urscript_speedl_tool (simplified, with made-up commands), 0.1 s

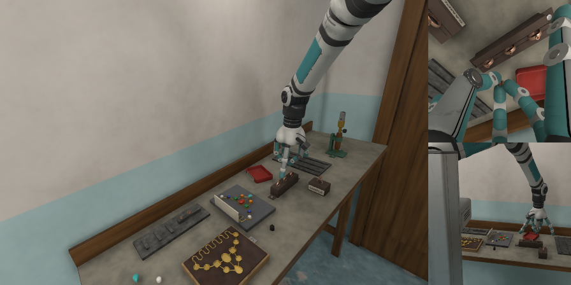R 245 400 685, -3 100 6, -69 -6 72, 6, tips 0 -10 146, 95 -31 143, 7 10 146, -6 9 146, -89 -29 145. Base. Camera 501, -4 40 92, 100 9 0

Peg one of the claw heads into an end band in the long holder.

speedl(in_tool([-0.036, -0.031, 0.080, 0.15, 0.08, 0.01]), a=5)
rq_move(255)
set_thumb([0.000, 0.000, 0.000])
set_index([0.000, 0.000, 0.000])
set_middle([0.000, 0.000, 0.000])
set_ring([0.000, 0.000, 0.000])
set_little([0.000, 0.000, 0.000])
set_base([0.000, 0.000, 0.00])
